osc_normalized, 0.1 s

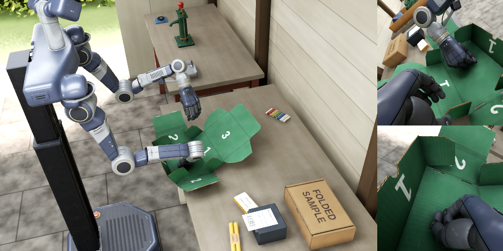R 428 -121 -9, -22 -1 -98, 9 100 -3, 0, tips 35 66 101, 21 42 63, 5 40 64, -10 38 58, -22 38 54. L 508 58 154, 0 0 -100, -13 99 0, 30, tips 15 -26 124, 21 -70 125, 4 -71 125, -13 -70 122, -27 -72 109. Base. Camera 256 -1456 1314, 13 77 -62, 97 -22 -8

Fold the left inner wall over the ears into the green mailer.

[0.000, 0.000, 0.000, 0.000, 0.000, 0.000, 1.00, 0.000, 0.000, 0.000, 0.000, 0.000, 0.000, 0.000, 0.000, 0.000, 0.000, 0.000, 0.000, 0.000, 0.000, 0.000, 0.005, -0.015, -0.111, 0.000, 0.000, 0.000, 0.57, 0.008, -0.051, -0.014, 0.000, 0.030, -0.008, 0.000, 0.017, -0.008, 0.000, 0.000, 0.000, 0.000, 0.000, 0.000, 0.000, 0.000, 0.000]
